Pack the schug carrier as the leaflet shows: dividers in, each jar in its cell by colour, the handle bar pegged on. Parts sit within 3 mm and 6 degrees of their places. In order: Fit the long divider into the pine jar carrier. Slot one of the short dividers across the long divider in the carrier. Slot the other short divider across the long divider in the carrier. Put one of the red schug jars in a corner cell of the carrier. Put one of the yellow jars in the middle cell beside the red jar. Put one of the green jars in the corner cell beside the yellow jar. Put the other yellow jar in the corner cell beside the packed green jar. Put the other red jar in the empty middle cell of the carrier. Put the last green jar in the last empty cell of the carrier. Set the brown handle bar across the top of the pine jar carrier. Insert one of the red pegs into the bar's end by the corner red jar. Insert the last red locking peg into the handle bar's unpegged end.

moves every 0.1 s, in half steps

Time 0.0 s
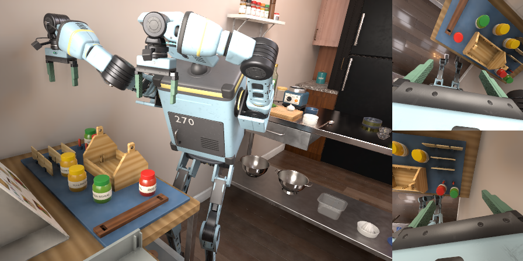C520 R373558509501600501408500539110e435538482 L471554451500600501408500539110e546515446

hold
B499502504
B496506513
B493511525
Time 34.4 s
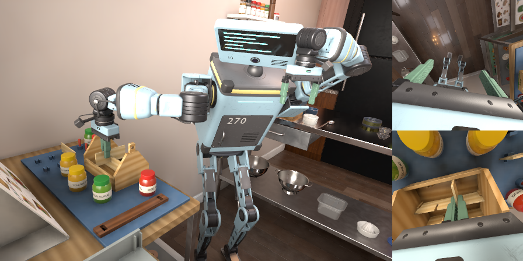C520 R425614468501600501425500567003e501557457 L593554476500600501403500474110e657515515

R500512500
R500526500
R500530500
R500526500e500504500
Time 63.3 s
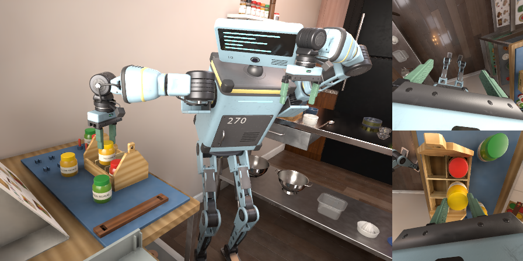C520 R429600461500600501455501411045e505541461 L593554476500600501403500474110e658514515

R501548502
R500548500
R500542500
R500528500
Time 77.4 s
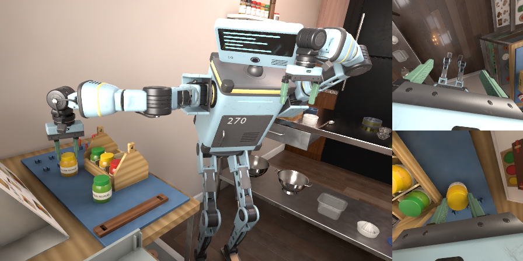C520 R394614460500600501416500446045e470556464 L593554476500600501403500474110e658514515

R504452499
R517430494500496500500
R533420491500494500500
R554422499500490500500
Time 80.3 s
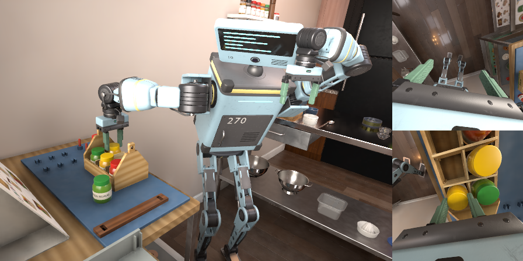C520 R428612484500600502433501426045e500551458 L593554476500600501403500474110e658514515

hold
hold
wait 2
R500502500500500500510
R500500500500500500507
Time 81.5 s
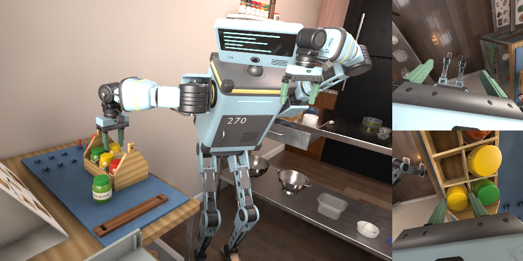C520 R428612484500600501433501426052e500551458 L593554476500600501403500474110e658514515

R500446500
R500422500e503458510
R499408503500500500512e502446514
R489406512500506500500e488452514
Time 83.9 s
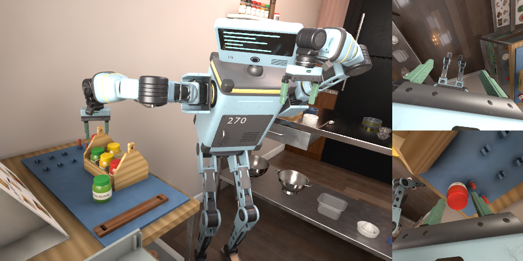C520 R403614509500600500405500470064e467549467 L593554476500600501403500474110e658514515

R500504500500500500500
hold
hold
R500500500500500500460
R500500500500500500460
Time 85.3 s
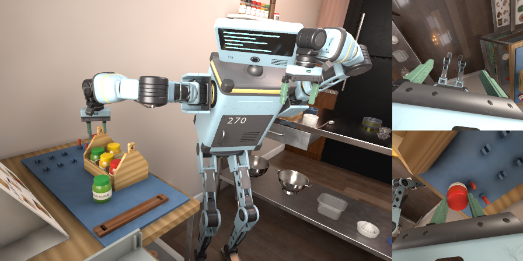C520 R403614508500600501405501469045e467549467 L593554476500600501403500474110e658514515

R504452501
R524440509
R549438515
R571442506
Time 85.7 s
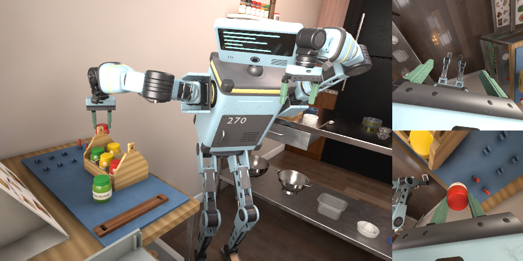C520 R408602510500600500405500469045e471544466 L593554476500600501403500474110e658514515

R585448489
R586454468
R580458449e599488480
R571466433
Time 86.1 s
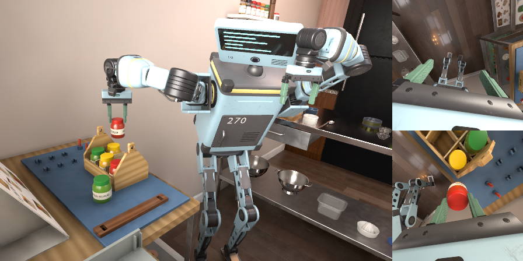C520 R428591502500600500405500470045e490541462 L593554476500600501403500474110e658514515

R563472423
R554484413
R543494408
R528510411
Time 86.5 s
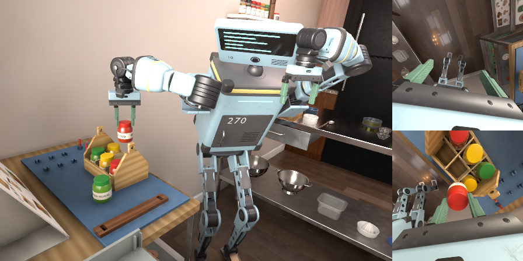C520 R439589484500600501405500470045e509545460 L593554476500600501403500474110e657514515

R514522420
R502528441
R496524461
R494514483
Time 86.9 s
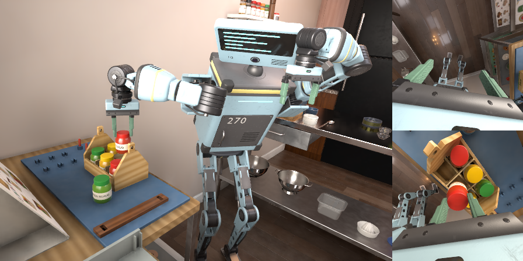C520 R440595472501600501405501469045e514551459 L593554476500600501403500474110e658514515

hold
hold
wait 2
R500506500498500501500
R498516501497500499500
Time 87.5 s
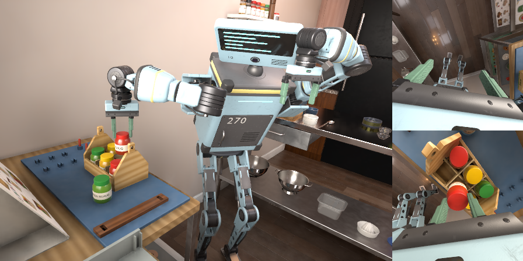C520 R440595472500600500405500470045e514551459 L593554476500600501403500474110e658514515

R499524503
R501530502
R500540500
R500548500e501522497
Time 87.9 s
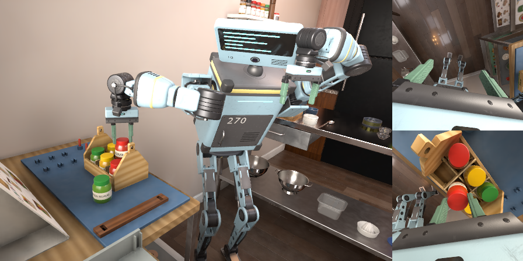C520 R439603473501600500405501469045e514555458 L593554476500600501403500474110e658514515

R500548500e506516498
R500540500e506516498
R500528500e499518498
R501516502
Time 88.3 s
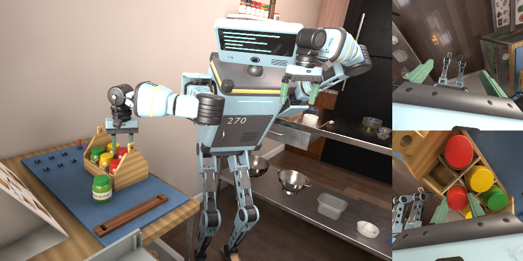C520 R439612473501600500405501469045e514559458 L593554476500600501403500474110e658515515

R500506500
hold
hold
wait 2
R500500500500500500510
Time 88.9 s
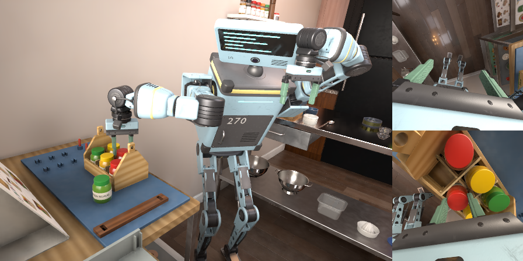C520 R439612473501600500405501469045e514560458 L593554476500600501403500474110e658515515

R500500500500500500507
hold
hold
hold
hold
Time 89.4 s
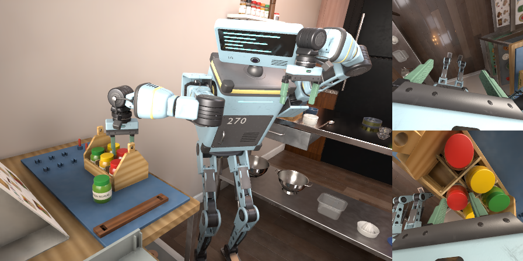C520 R439612473501600500405501469052e514560458 L593554476500600501403500474110e658515515

R500478500
R497454499500500500512
R482444491497498499500
R468448479497494499500
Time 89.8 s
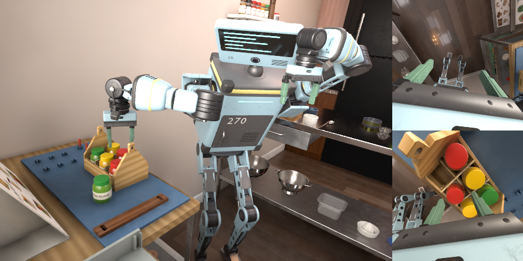C520 R437603471501600499405501468064e512555458 L593554476500600501403500474110e657515515

R462470449495490497500
R468494420491488497500
R477506404488484496500
R488510399488482496500
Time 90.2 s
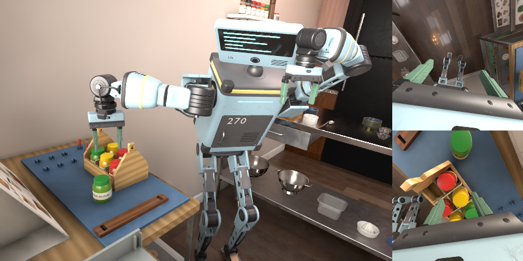C520 R431601457504600494408501460064e505552458 L593554476500600501403500474110e658515515

R496510398487484494500
R503512400485484494500
R509512406488486496500
R514510415491488497500
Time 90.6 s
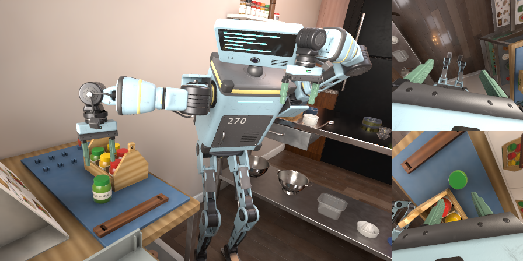C520 R432604433510599486414502448064e501552458 L593554476500600501403500474110e658515515

R519508437493492498500
R517504461496496499500
R511500482
R504500494498498501500
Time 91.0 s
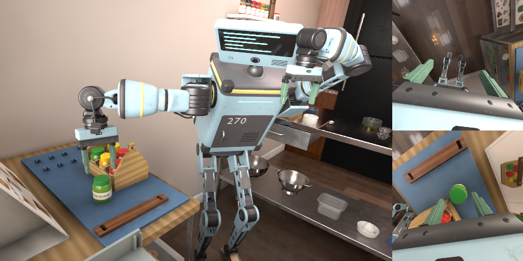C520 R435604426511598484416501446064e502552458 L593554476500600501403500474110e658515515

hold
hold
hold
R500524500
R500544500
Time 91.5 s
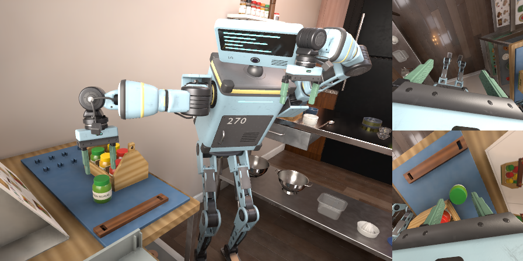C520 R435606426511598484416500445064e502553458 L593554476500600501403500474110e657515515

R500546500
R500532500
R500520500
R500510500
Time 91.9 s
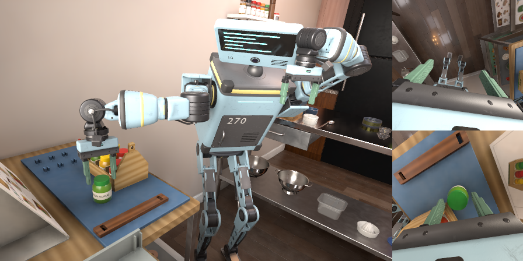C520 R435614426511598484416501445064e502557457 L593554476500600501403500474110e657515515

hold
hold
R500500500500500500460
R500500500500500500460
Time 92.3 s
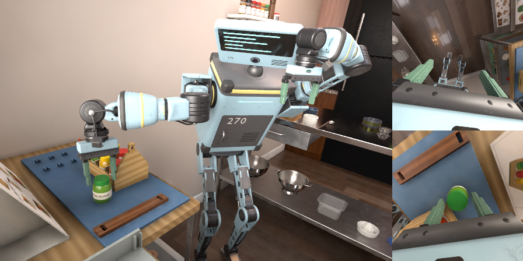C520 R435614426511598484416500445064e502557457 L593554476500600501403500474110e657515515

R500500500500500500460
R500500500500500500460
R500500500500500500490
R500500500500500500490
R500500500500500500490
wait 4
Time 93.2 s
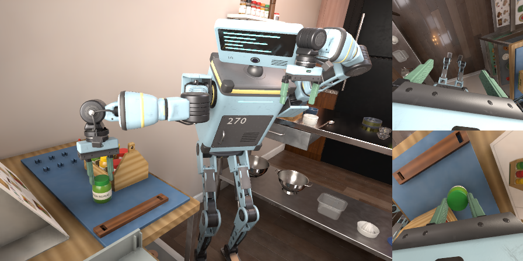C520 R435614426511598484416500445045e502557457 L593554476500600501403500474110e658515515

R500474500
R500446500
R495418504
R492406513500496500500
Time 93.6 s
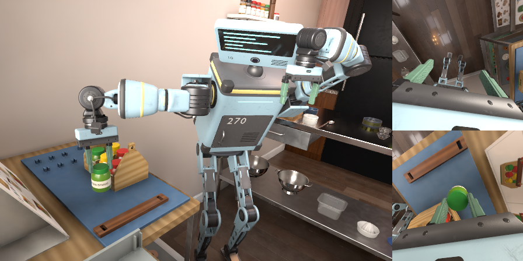C520 R434602426511598484416500445045e502552458 L593554476500600501403500474110e657515515

R488412542500490500500
R493428570500486500500e500446513
R509452592500484500500e518436517
R529470600500480500500e535448516
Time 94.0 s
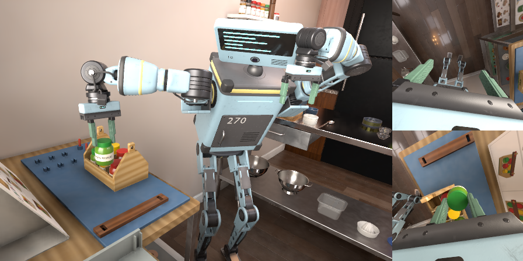C520 R435588442513598484423500436045e502540461 L593554476500600501403500474110e657514515

R548490600502480499500e546468512
R560502592502482499500
R564512574502484499500
R560520556502488499500
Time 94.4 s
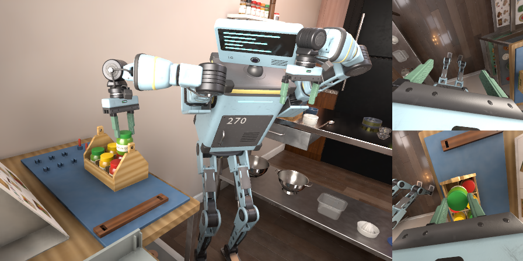C520 R447589460515598486431500427045e513535463 L593554476500600501403500474110e657514515

R540532531
R514538510
R500526500502498499500
hold
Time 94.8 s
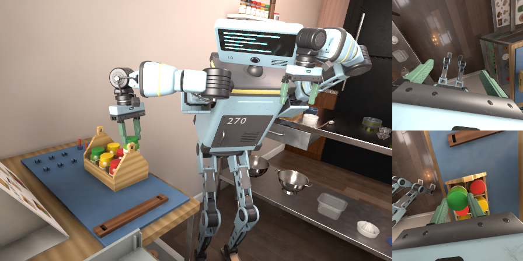C520 R450595463516598488433501426045e518538463 L593554476500600501403500474110e658515515

hold
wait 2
R500500500
hold
hold
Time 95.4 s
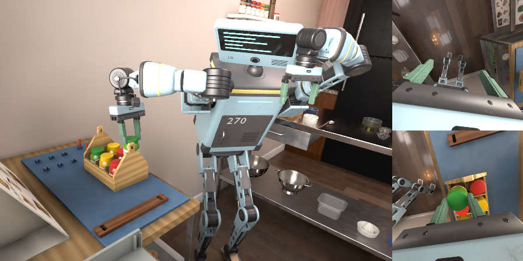C520 R450595463515598488433501426045e518539463 L593554476500600501403500474110e658514515

R507508496
R510516492
R509524495
R504528499
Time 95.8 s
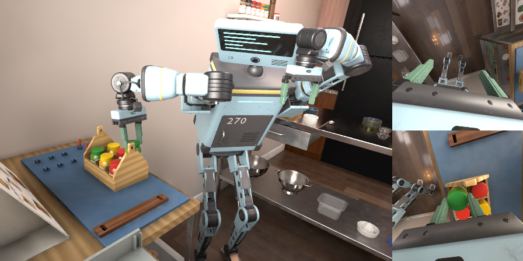C520 R452599462515598488433501426045e519541462 L593554476500600501403500474110e658514515

R500538500
R499548503
R500548500
R500542500
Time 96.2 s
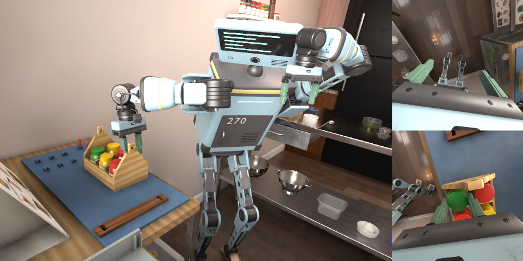C520 R452609462516598488433501426045e519546461 L593554476500600501403500474110e658514515

R501528502
R501516502501502502500
R500506500
hold
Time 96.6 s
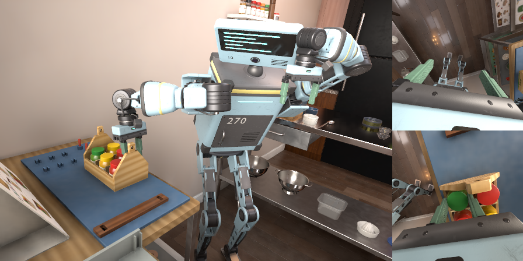C520 R452612462515598488433501426045e519549460 L593554476500600501403500474110e658514515

hold
hold
hold
R500500500500500500510
R500500500500500500507
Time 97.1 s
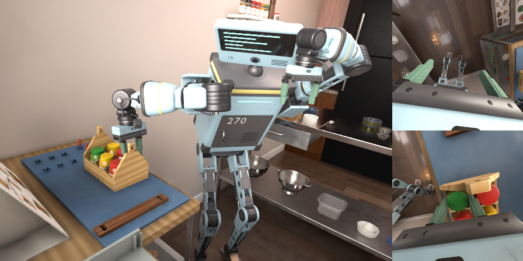C520 R452612462515598488433501426047e519549460 L593554476500600501403500474110e658514515

hold
hold
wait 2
R500476500
R500452500500498500500
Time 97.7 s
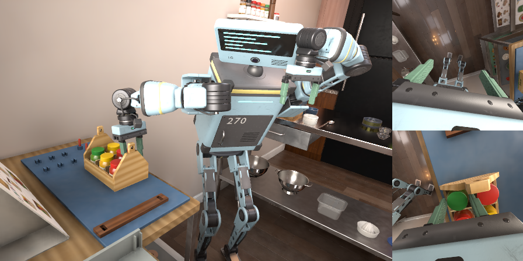C520 R452610462515598488433501426052e519548460 L593554476500600501403500474110e658515515

R492438496501492502503e497460509
R484438490501484502500
R475446481499474503500
R470458472499468504500
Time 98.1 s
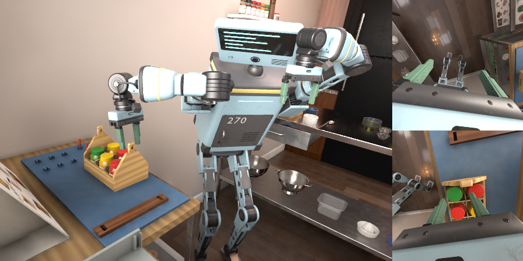C520 R448597460515598490442500419055e517540462 L593554476500600501403500474110e658514515

R471466463499466504500
R475474456499464504500
R481486449499464504500
R490494444499464504500
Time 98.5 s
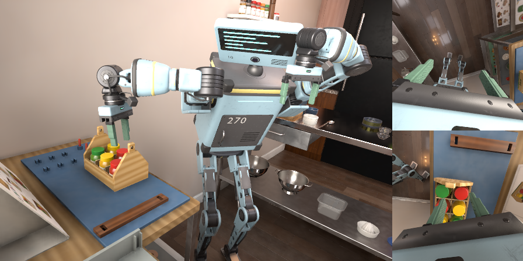C520 R443592450514599493466499406055e512538462 L593554476500600501403500474110e658514515

R496504442499466504500
R502512442500466506500
R507518445498464507500
R510522446497464505500
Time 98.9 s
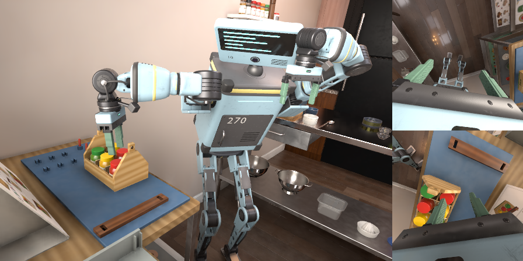C520 R443594438511599497492498400055e511541461 L593554476500600501403500474110e658514515

R513526449499466504500
R515528451499466504500
R520530451499464504500
R521530455497464505500
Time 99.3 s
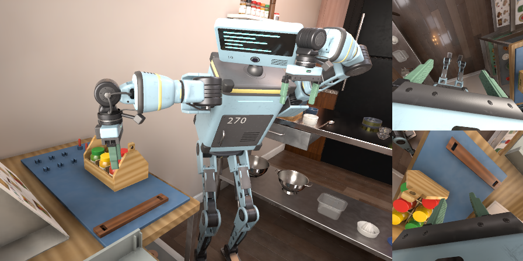C520 R446599428509600499515497401055e511545460 L593554476500600501403500474110e658514515

R522532457497466505500
R524532458499466504500
R525534460499466504500
R527534462499464504500
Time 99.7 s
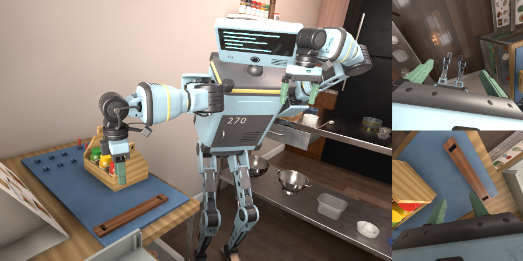C520 R451606419506600501541498409055e513550459 L593554476500600501403500474110e658514515

R531534465500464506500
R534534468500466506500
R535532472499468504500
R533528479499470503500
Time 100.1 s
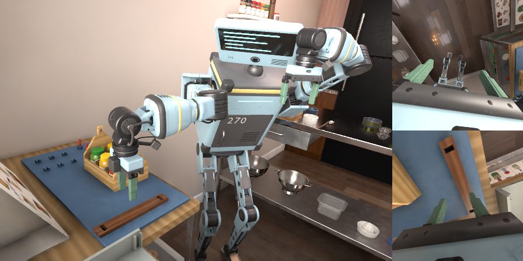C520 R458614412502600502564500423055e517555459 L593554476500600501403500474110e658514515

R527520485499478503500
R518514492499486503500
R511506496498492501500
hold
